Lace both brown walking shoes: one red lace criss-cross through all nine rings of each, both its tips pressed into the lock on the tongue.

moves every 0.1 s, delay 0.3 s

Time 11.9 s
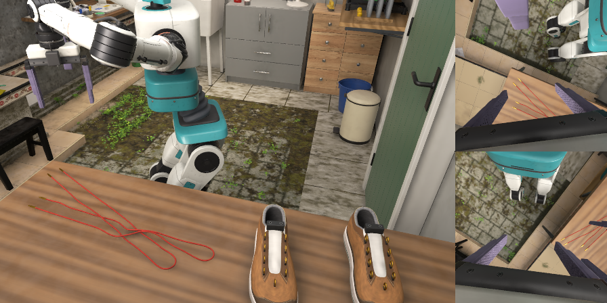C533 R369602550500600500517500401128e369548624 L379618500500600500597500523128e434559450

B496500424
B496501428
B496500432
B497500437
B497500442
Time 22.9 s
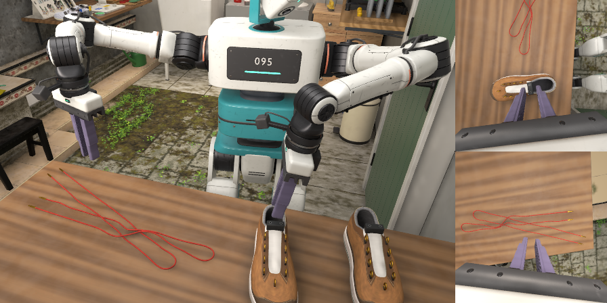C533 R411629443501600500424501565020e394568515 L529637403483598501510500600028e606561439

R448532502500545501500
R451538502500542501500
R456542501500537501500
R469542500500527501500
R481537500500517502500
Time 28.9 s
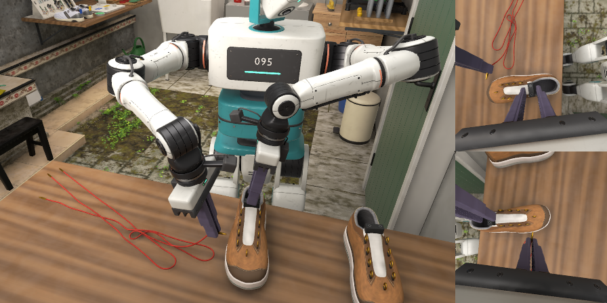C533 R497649395523597511471518406005e440580455 L517643422483598502513500599028e599561438

R502507497499498500500 L502496469505499503500
L503503465506499504500
L503510465506500504500
L503514465505500504500
L502518467505500503500
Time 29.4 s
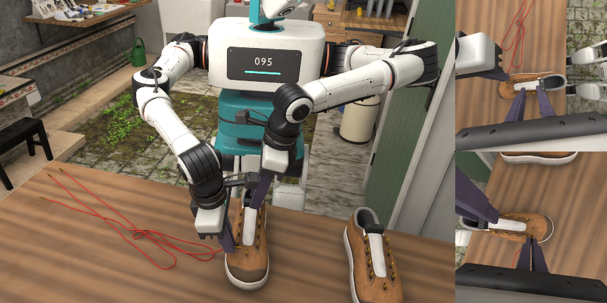C533 R503656393522596515487518402005e455586450 L518639411479597509512494599024e600563437

L502520470504499503500
L501520477503499502500
L501519485502499502500
L500515492
L501509495
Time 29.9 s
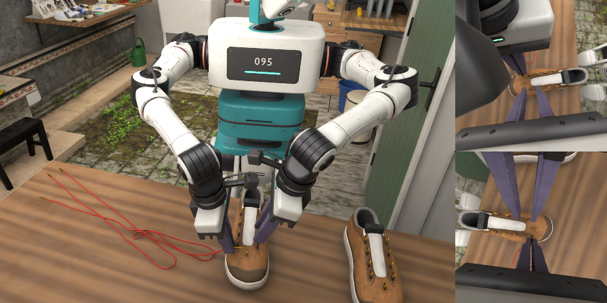C533 R503656393522596514487518402005e455586450 L519647393472594519513484598024e592576433

L500504498
hold
L500500500
hold
hold
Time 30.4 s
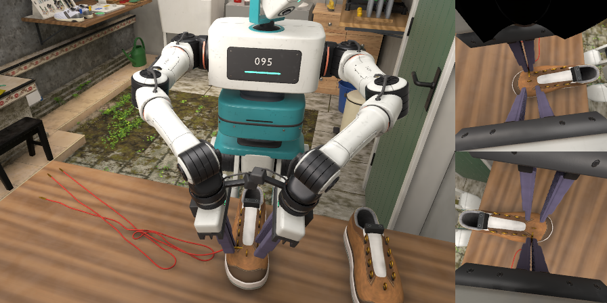C533 R503656393522596514487518402005e455586450 L519653390471594520513483598024e588581433

L500500500
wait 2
R501502500 L499501500500500500486
R503505500500499499500 L497502501
R503507500 L496502501500501499500
R503507499500499499500 L497502501
R503505499 L498502501
R503503499 L498502500
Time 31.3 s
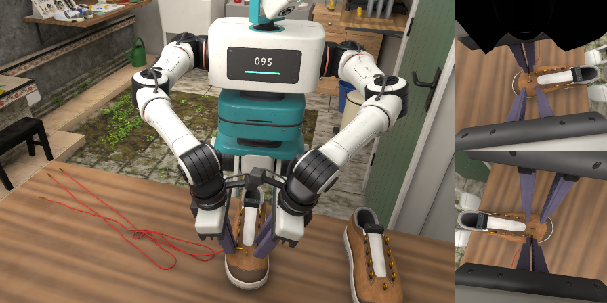C533 R504657393523596515488518402005e455586450 L519653390471594520512483598024e587581433

R504501499 L498504500
R506500499 L498507501
R509499499 L498509501
R509499499 L497509501
R507499499 L498508501
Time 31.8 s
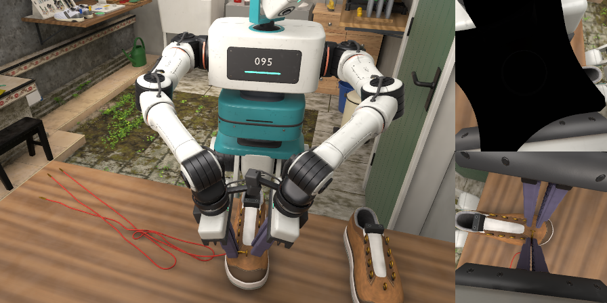C533 R505659392523596515489518402005e457588450 L517655390472594520513483598010e585582433

R504499499 L499505500
L500502500
hold
L500500500500500500490
hold
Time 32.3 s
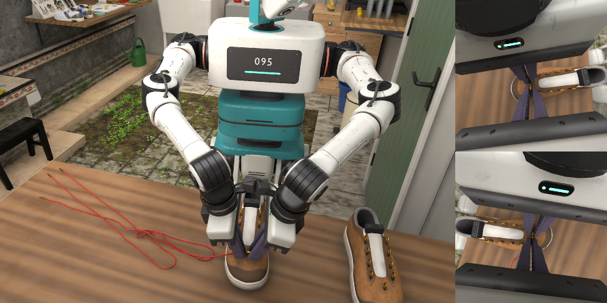C533 R509659392523596515489518402005e461588449 L516659391472594520513483598010e585584433

hold
hold
R501500500
hold
hold
hold
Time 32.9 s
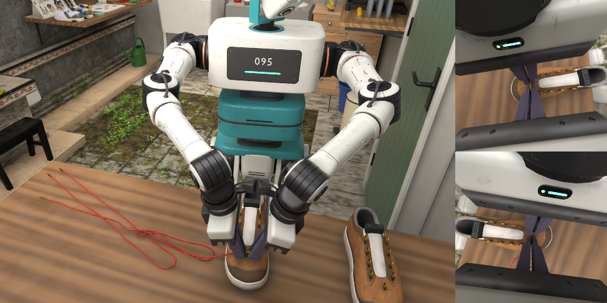C533 R509659392523596515489518402005e461588449 L516659391472594520513483598004e585584433

R500500500500500500505
hold
hold
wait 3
R500498500
R499496499 L502500500
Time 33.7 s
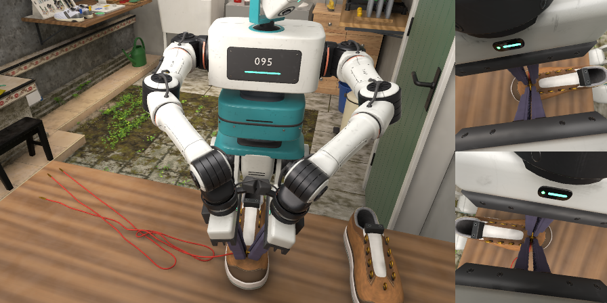C533 R509659392523596515489518402010e461588449 L516659391472594520513483598004e584584433

R499493499 L504499499
R500490498 L506498499
R504489497500500498500 L507498499
R509489496499501496500 L508499499
R511492495499502494500 L509499498501499501500
R512496495499502494500 L509498497501499505500
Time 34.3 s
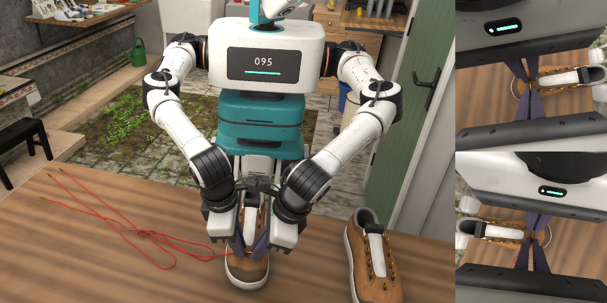C533 R509656391523596515489518402010e462586449 L518659391472594520513483598004e586584433

R512502497499501495500 L509497497501499509500
R511506499 L509496496501498512500
R508507500 L506496496501498511500
R505506501
R501505501
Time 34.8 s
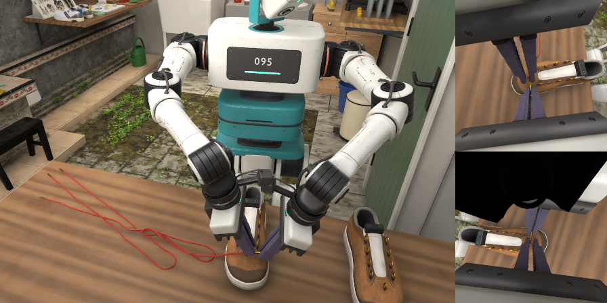C533 R515653389532594513488517402010e462587449 L522658389465591521513483598004e593585433

R499504500
R500503500
hold
hold
R500500500500500500490
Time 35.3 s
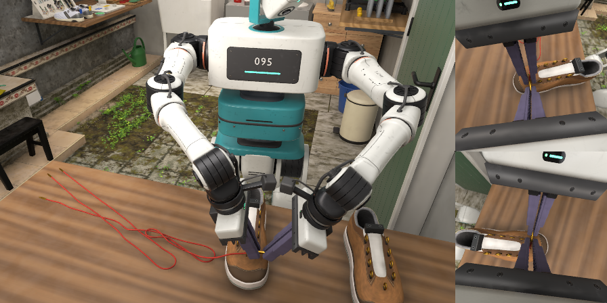C533 R517656389533594512488517402010e464588449 L524656389456588521513483598004e599587433

hold
hold
hold
hold
hold
L500500500500500500510
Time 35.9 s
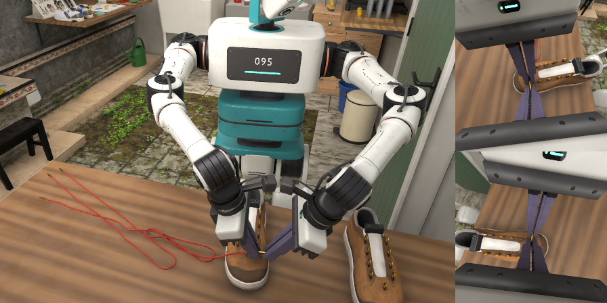C533 R517656389533594512488517402004e464589449 L524657389456588521513483598004e599587433

L500500500500500500506
hold
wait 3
R500499500
R500495500 L501496500
R499491501 L503491500500500500514
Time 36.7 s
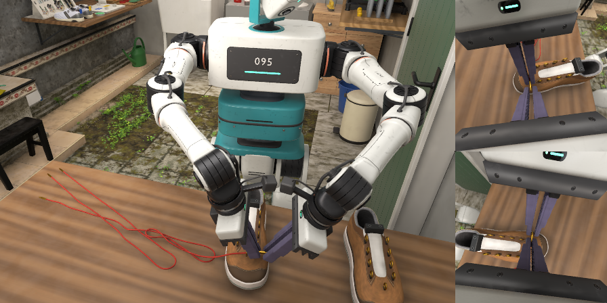C533 R517656389533594512488517402004e464589449 L524656389456588521513483598010e599587433

R497488503501500503500 L505487502
R495486506501499506500 L505486505
R493490510501498509500 L504490509
R490496514502498511500 L502496511501500501500
R490502513502498511500 L500502511
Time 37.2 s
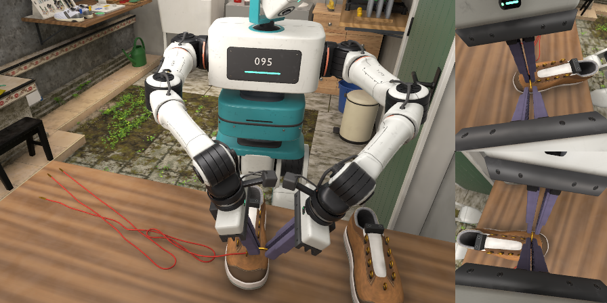C533 R517653390531594513488517402004e463587449 L525653389456588521513483598013e601585434

R492506511502498510500 L498504510
R495506508501499507500 L498505508
R496504505501500504500 L499503504
R497502502500500502500 L499502502
hold
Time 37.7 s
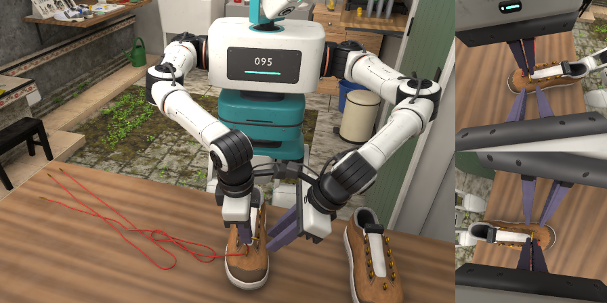C533 R512652396513598516488518402004e464582449 L526651394456587521513483598024e606583435

hold
hold
hold
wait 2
R500501500500499505500 L499501500501499505486
R500501500499498511500 L497502501502498511500
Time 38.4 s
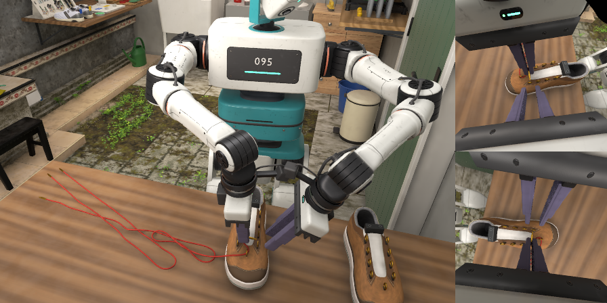C533 R511653397509598516488517402004e464582449 L525652395456587521513483598024e607584435

R500502500498497515500 L496504502502497515500
R499502499498498516500 L495504501502497516500
R499501499499498513500 L495503501502498513500
R500501499499499509500 L497502500501498508500
R502503500500500501500 L498503500500499501500
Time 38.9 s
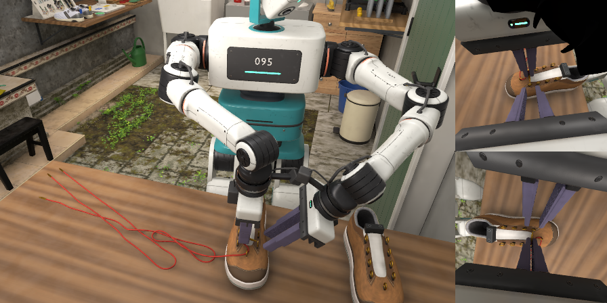C533 R511653397492599515488514402004e472581449 L524654396441578522513482598021e612588436

R504504500501500494500 L499505500499501495500
R505505499502501490500 L499506500498502490500
R507505500502502488500 L499506500498502488500
R508505500501502487500 L499505501499502488500
R507504500500502488500 L500504501499502488500
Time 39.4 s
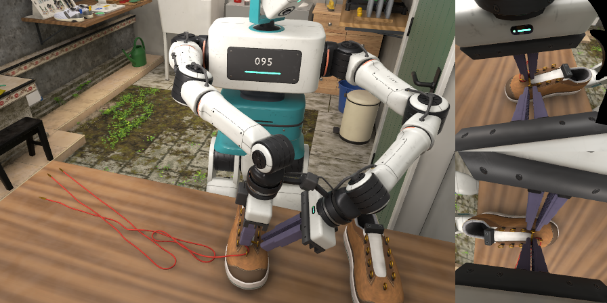C533 R512655397488598515488513402004e480582450 L523656396438575522513483598010e614593437

R505503500500501491500 L500503500498501491500
R503502500500501494500 L500502500499501495500
hold
L500501500500500499500
hold
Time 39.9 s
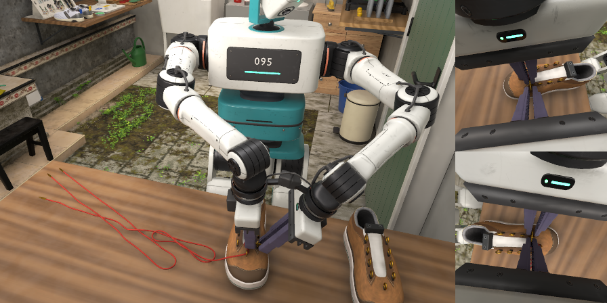C533 R515657397508598516488517402004e470584449 L522658396454586521512483598010e606587435

L499500500500500500490
hold
hold
hold
hold
hold
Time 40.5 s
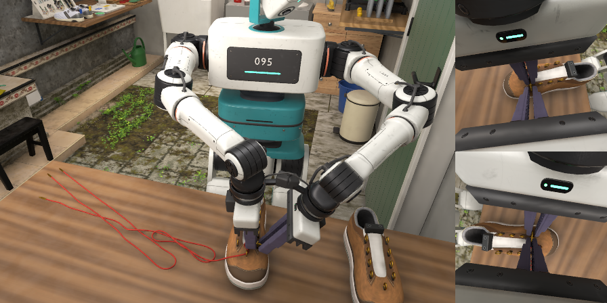C533 R515657397509598516488517402004e469585449 L522658396455587521512483598010e605587434

L500500500
hold
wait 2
R500500500501500500510
R500500500501500500506
hold
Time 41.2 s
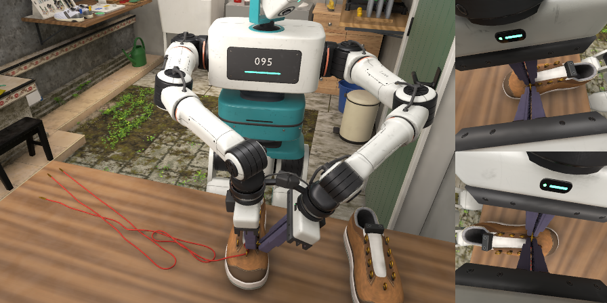C533 R515657397509598516488517402004e469585449 L522658396455587521512483598004e605587434

hold
hold
hold
R500498500 L501500500
R499496500 L503500500
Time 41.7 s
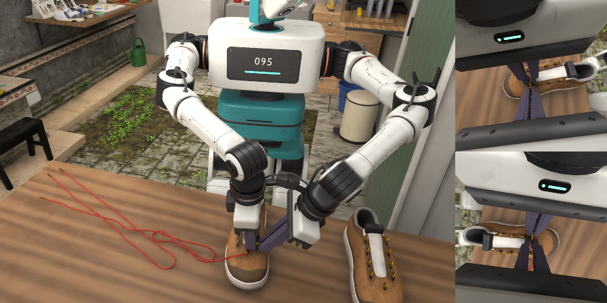C533 R515657397509598517488518402010e470585449 L522658396455587521512483598004e605587434

R499493499 L505501500
R500490498 L506502500
R504489497499500499500 L507502499
R510491497 L508501499
R514495498499500498500 L508500499
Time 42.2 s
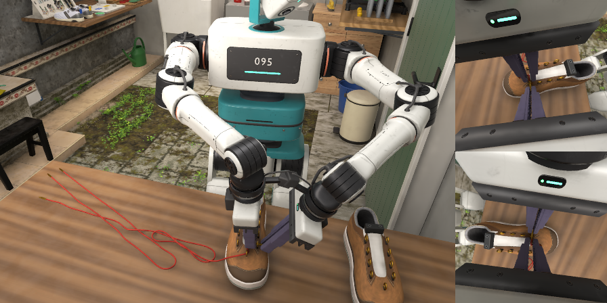C533 R515655397509598517488518402010e469584449 L524659396455587521512483598004e606587435

R515499498498501498500 L509500499499501499500
R512503498 L510497497499501498500
R510506499499500499500 L509493497499500497500
R508507500 L507494497499500497500e499489500
R504507501 L503497499e499492500
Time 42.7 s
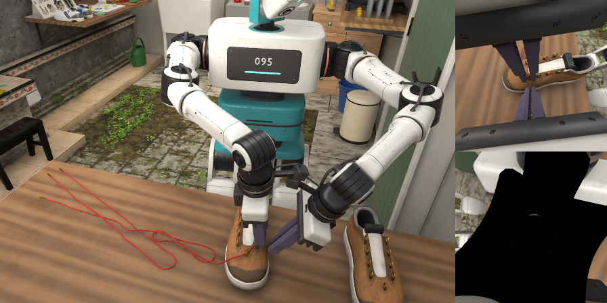C533 R521652395512598514488516402010e473583449 L528659396456587521513483598004e608587435

R501506501 Le499497500
R500505500e501498500
Re502499499
R500500500
hold
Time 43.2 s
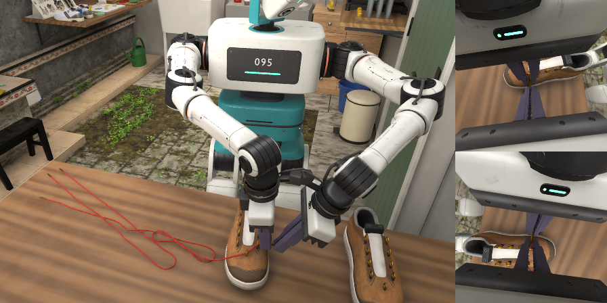C533 R524655396512598514488516402010e475585449 L531657395459589520513484598004e609583435

hold
R500500500501500500490
hold
R501500500500500500500
hold
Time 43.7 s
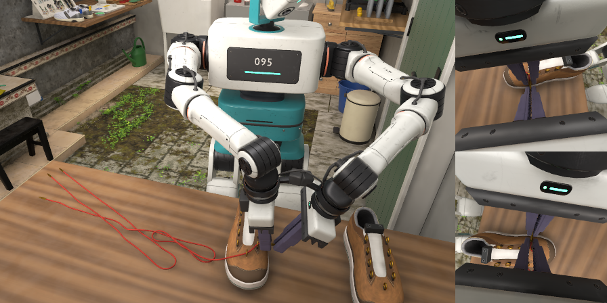C533 R524656395512598514488516402010e475584449 L530657395459589520513484598004e609583435

R500500500
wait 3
L500500500500500500510
L500500500500500500506
hold
hold
R500498500 L501497500
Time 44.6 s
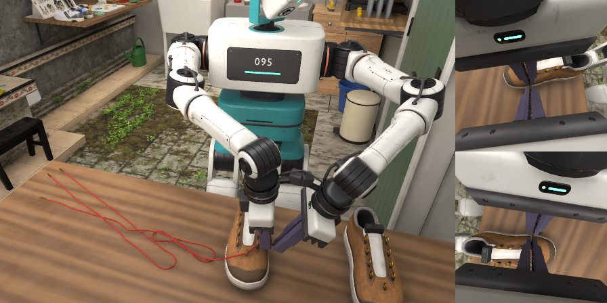C533 R524656395512598514488516402004e476585449 L531657395459589520513484598004e609583435

R500495500 L503491499
R499491501 L502485503499500500519
R497490502500500499500 L499480511498500500500
R494490502500501497500 L492479520496500500500
R491492503501501496500 L486480529494500500500
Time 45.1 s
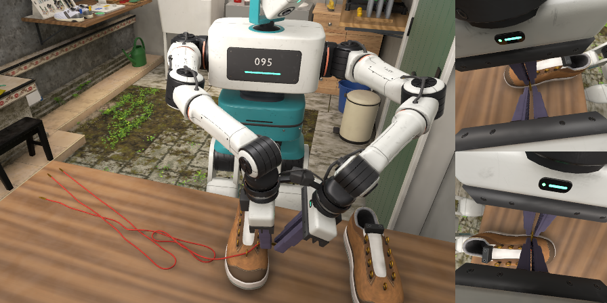C533 R524655395512598514488516402004e475584449 L531655395459589520513484598010e609582436

R489494505501501495500 L481482534493500501500
R487496506501501493500 L480483535493500501500
R485498507501501493500 L482489533494501500500
R485499507501501493500 L485497531496501500500
R485498506501501493500 L489506525
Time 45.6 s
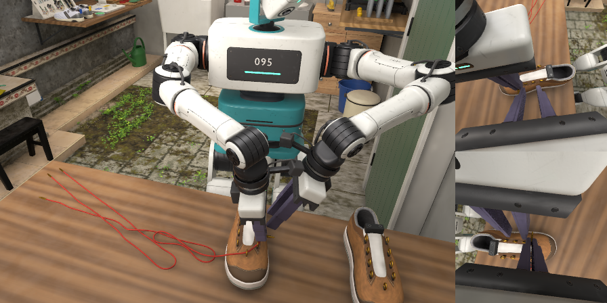C533 R520650397518597515488517402004e466582449 L526645407458590511512493599029e616573439

R485497506501501493500 L493512516
R485496506501501493500 L495514508
R485494505501502493500 L498511503500500500500
R485493504501501493500 L499506501500500500472
R485492504501501492500
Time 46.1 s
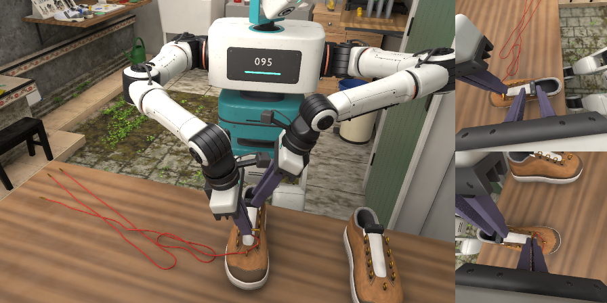C533 R512649400531594515488520403004e448583452 L518644421458591505513500599029e616568440

R484491504501501492500
R484490504501501492500
R483488505501501493500
R481486506500501494500
R479482507499500496500e479493514
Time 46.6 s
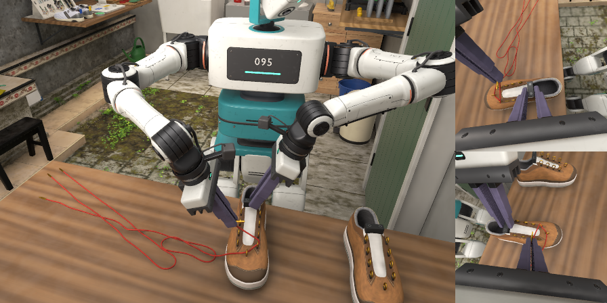C533 R504645403544588515489523403004e435585457 L518648422458591506513500599016e616569440

R477478508499500497500
R475475509
R473474510499500499500
R473473510
R473472510499499499500
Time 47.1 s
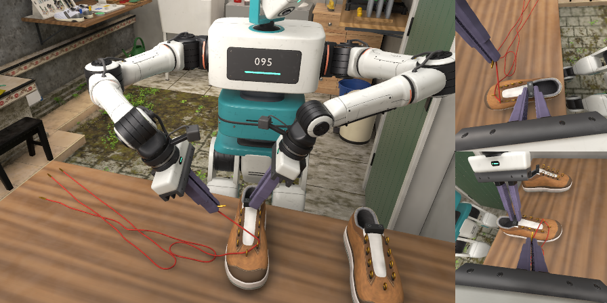C533 R493636406553584514490523403004e423584464 L518648422458591506513500599016e616569440

R473473509499499499500
R473473509498500499500
R473473510
R473472510499500499500
R473472510499499499500
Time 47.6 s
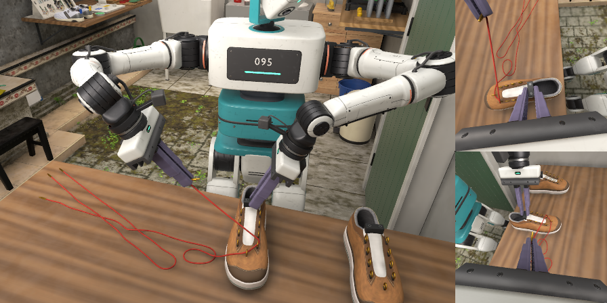C533 R478621411555583512490520403004e414579472 L518648422458591506513500599016e616569440

R473473509498499499500
R473473509
R473473510499500499500e494488512
R473473510498500499500
R473473510
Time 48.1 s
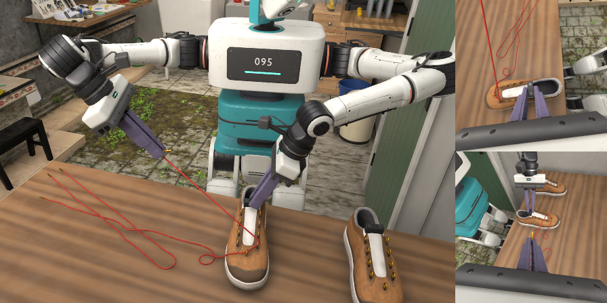C533 R463606416556582509491517402004e408574480 L518648422458591506513500599016e616569440

R473472509499500499500
R474473509499500499500
R474474510498500500500e500486505
R475475509498499500500e502476510
R477477508e505468513
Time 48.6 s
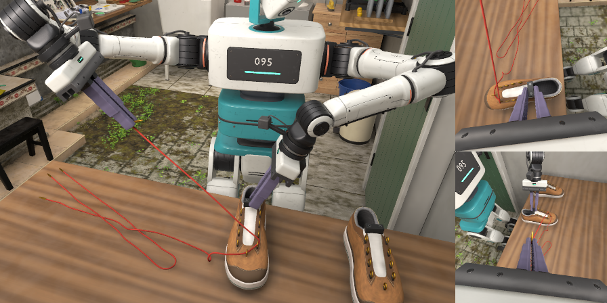C533 R448591421558581506491514401004e406569485 L518648422458591506513500599016e616569440

R481480507499500500500e507466512
R484483506499500500500e510467511
R486486505e513470508
R488489504499500500500e513475505
R491493502e512482503 L500500500500500500512
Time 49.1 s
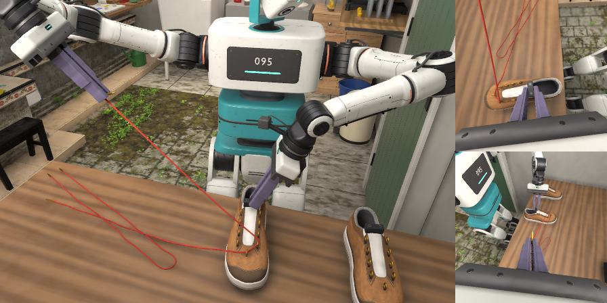C533 R436578426559581505492512401004e407556490 L518648422458591506513500599016e616569439

hold
R499500500
hold
hold
R500500500500501500500
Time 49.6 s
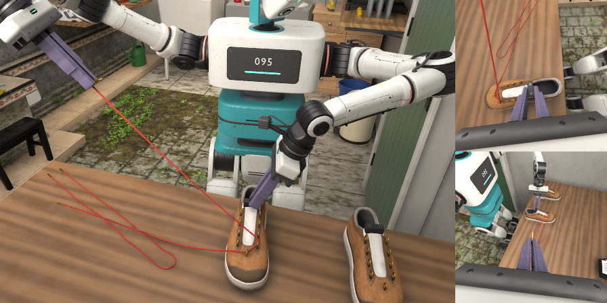C533 R430573428559580503492510401004e413544492 L518648422458591506513500599016e616569439

hold
hold
hold
hold
hold
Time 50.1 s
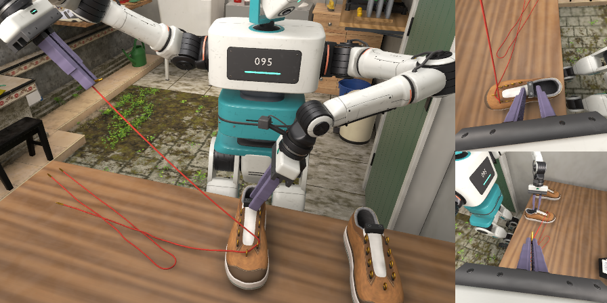C533 R430573428559581503491510401004e413544493 L518647422458591506513500599028e616569439

hold
R498510501501500499500 L501496500
R495522502503500499500e490515501 L501492499
R489541504505500499500e483526501 L501488497501500498500
R486558505507500499500 L502487494502500495500
R488570504507500499500 L501491489504501491500
R494576502506500500500 L501496485506502488500
R504577498504500500500 L501498483507502486500
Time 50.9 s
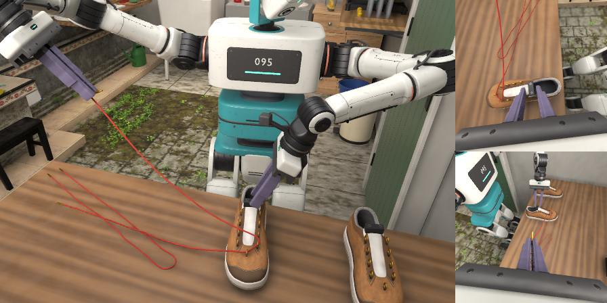C533 R428583429560580507491514401004e409551493 L518644421459591506513499599028e616568440

R515574495 L501499483507502484500
R528567490500500501500e495527495 L500500483507502485500
R539559485500500502500 L499502483506501487496
R552547480500500503500 L497507483504501490500
R562536476500501504500 L495511484502500494500
